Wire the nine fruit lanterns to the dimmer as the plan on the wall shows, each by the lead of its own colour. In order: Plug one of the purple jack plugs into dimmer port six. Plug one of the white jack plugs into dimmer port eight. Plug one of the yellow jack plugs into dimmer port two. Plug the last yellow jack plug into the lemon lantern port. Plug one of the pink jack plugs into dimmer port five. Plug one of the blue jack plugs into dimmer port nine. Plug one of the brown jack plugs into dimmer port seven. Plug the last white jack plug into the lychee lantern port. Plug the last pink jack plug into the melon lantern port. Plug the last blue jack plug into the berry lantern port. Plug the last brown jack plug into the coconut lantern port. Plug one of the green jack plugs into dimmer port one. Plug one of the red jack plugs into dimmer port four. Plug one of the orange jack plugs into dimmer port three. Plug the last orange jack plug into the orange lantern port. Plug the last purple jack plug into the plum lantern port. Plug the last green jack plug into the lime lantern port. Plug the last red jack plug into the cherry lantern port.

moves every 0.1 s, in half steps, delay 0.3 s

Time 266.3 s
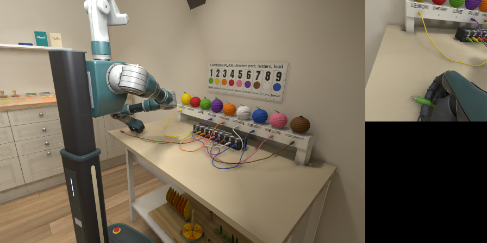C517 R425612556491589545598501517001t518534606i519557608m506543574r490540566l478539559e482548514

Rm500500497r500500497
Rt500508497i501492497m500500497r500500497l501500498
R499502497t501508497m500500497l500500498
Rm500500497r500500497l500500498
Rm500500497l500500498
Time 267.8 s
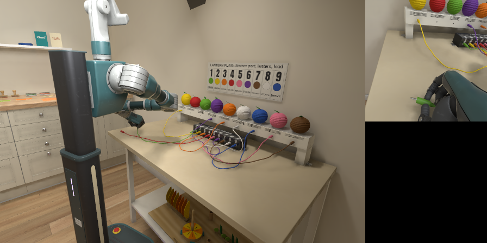C517 R427602556491589545599501516001t518535606i519556608m506545563r490542556l478542551e484551512

R588470501499536510500t501505497i501495497e555420493
R590472502501538511500t501506497i501494497e555418486
R588472501501538509500t501507497e550416483
R590472502501536509500t500508497i501493496e550426474
R592472503501536509500t501509496i502492495e553440467
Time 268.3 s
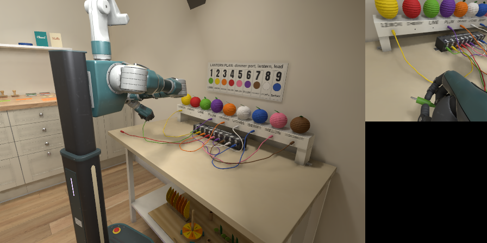C517 R448590557498588547599510487001t518535606i519556608m506545563r490543556l478542551e498527513

R596476502503538509500t501507497i502493496
R602482502503538509500t501504498i501496498r500500499e545442460
R606490503503536509500t500503499e547450454
R606490503506534508500
R607498501504532508500
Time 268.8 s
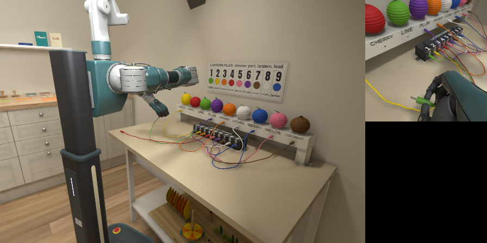C517 R475584557506588548587519454000t518535606i520556608m506545563r490543556l478542551e512511503

R608496504504530506500r500500501
R606504505505528504500i500497498l501499501
R603514506505526504500
R592522509505522504500
R575524510504516501500t501504498i501496498
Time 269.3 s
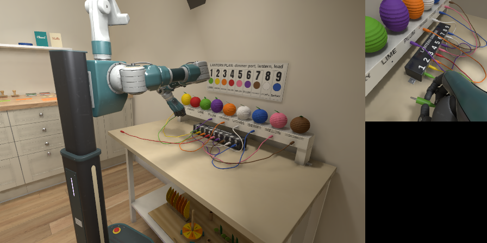C517 R502583559514586549571526434001t518535606i519556608m506545563r490543556l478542551e521509492

R548518507502508501500t501505497i501495497
R523508506t501506497i501494497r500500499l500501500
R507500504t500503498i500496498
R501498503t500503499
R499498502
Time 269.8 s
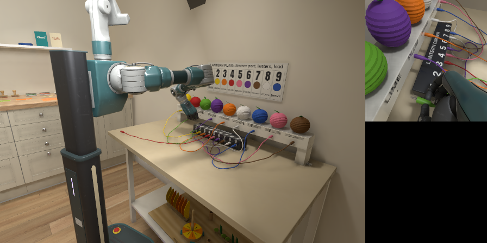C517 R522588561519585549559530425001t518535606i519556607m506545563r490543557l479541551e526513486

hold
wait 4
R496498501
hold
hold
hold
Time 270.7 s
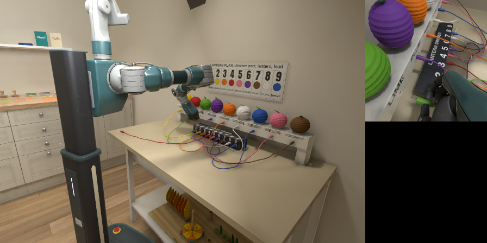C517 R523588562519585549560530425001t518534606i519556608m506545563r490543556l478542551e526513486

R509498505
R520500511
R520500511
R512498508
R506498506
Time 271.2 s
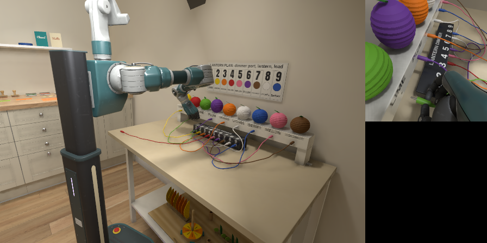C517 R524588563519585549560529425001t518534606i519556608m506545563r490543556l478542551e526513486

R504498508
R504498508
R504498506
hold
R500498500
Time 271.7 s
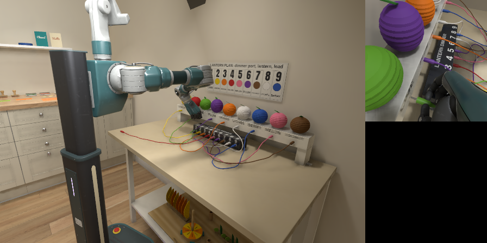C517 R528588565519585549560530425001t518534606i519556608m506545563r490543556l478542551e525513487

hold
hold
Rt501505498i501496498m500500501r500500501l500499501
R499498502t502508496i502492496
R501498503500504500500t502511495i502490495
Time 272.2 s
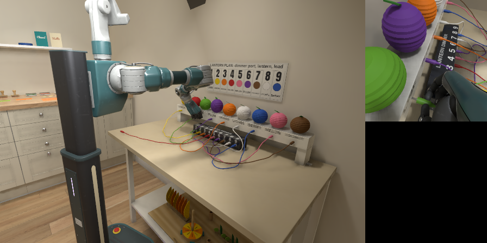C517 R528588566519585549560529425001t517535606i519556608m506545563r490543556l478542551e525513487

R503496503500508500500t502512494i502489494r500500499l501500499
R504496506501510498500t502514493i502487492m500500499
R506496506501510498500t503516491i502485490
R511496512500510500500t504518489i502482487
R513496513500510500500t505520487i504481486
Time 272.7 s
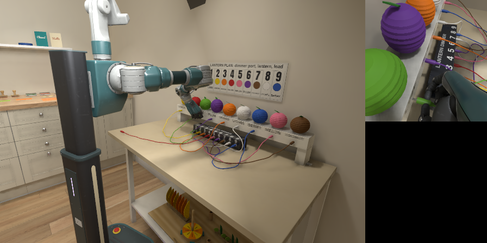C517 R529588566521585548557529423000t517535606i521557608m506545564r490543557l478541551e525514488

R520498517t505522485i505479484l500501500
R523498520503504499500t506522486
R520498517t505521486
Rt504516490i504483488
R509498505500498500500t501506498i501493497
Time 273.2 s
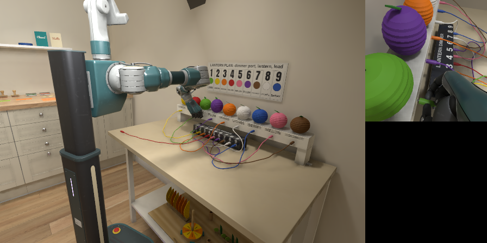C517 R532588569524585546551529419000t515536605i518557608m506545563r490543556l478542551e522515492

R508498502500494500500t501499500i500499500
R506500502500492500500t501498500i500501500
R500500500500492500500t502498501i500502500
R494500494500492500500t501497500i500503500
R490498491500492500500t500494501i499507500m500500502r500499501l500499501
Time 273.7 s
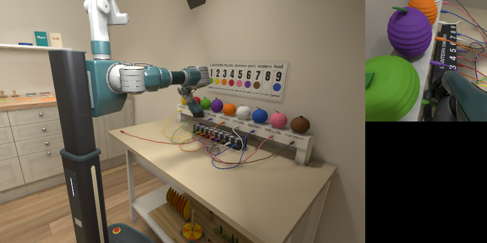C517 R533588569523585547553530421000t514536605i518557609m506545563r490543556l478542551e523515491

R490498492t501491502i499508499m500499506r500499504l500498503
Rt501494501i499505499m500500506l501498505
Rt502499500m500500506r500499507l500499503
Rm500500505l501498503
R496496499m500499504r500499505l501499503
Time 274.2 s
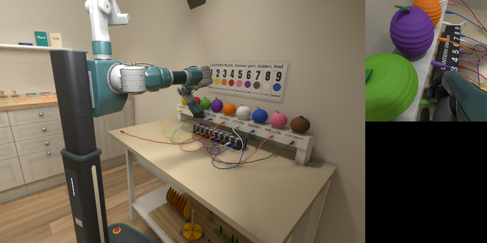C517 R532588569520585549558530424013t515527607i517566608m506544567r490542559l478540553e524514489

R496484494r500500502
R493466489
R485446480500496500500m500500501l500500501
R474436477499492497500l500500501
R453450476497484497500l500500501e508466482
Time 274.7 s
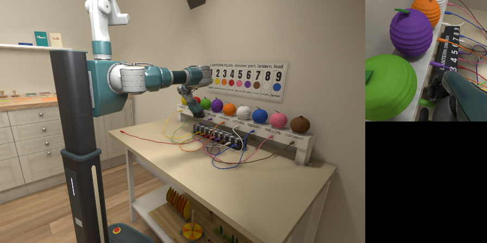C517 R531585568520585549558530424012t517528606i517566608m506543573r490541566l479539558e525512488

R435472481497474497500t500498500i500501500e504474489
R421490483495468496500e499482497
R415498483495466496500t500499500
R413504482496464494500
R413506482497464495500
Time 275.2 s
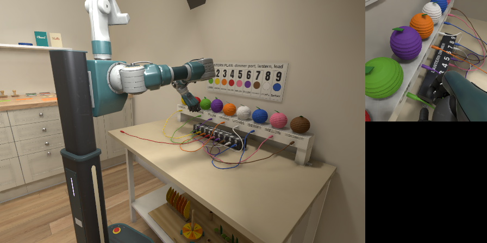C517 R520574563514585550569528433013t517527606i517567608m506543574r490541566l479539559e527505484

R413510482497464495500
R413512482497464495500
R413516484497464495500
R415516485497464495500
R415514485497464495500
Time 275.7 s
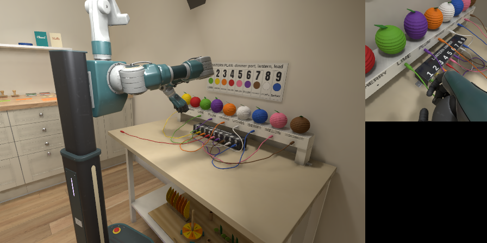C517 R495576558501587550590521462014t517526606i517567608m506543574r490541566l479539559e524503488

R413514482497464495500
R413514482500464494500
R413516482500464494500
R415516483500464494500
R415514485500464494500e460502539
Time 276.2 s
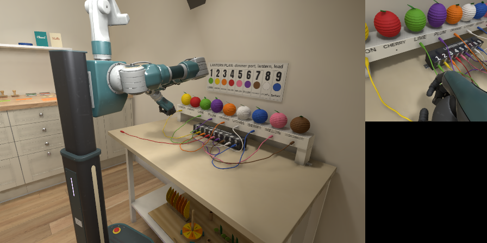C517 R472581553489588546598516493014t517526606i517567608m506543574r490541566l479539559e518505496

R413514484502464494500e460500539
R413514484502464494500
R415516483502464494500
R415514483501462496500
R413514484501462496500
